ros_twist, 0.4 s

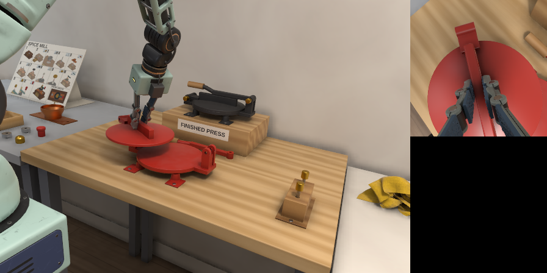R 574 168 118, 18 38 -91, 90 -44 -1, 15. Base. Camera -116 -390 406, 84 41 -34, 46 -88 9

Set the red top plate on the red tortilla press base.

twist: {linear: {x: 0.032, y: -0.178, z: -0.015}, angular: {x: -0.01, y: -0.01, z: 1.01}}
gripper: {position: 0.000}
cmd_vel: {linear: {x: 0.000, y: 0.000}, angular: {z: 0.000}}
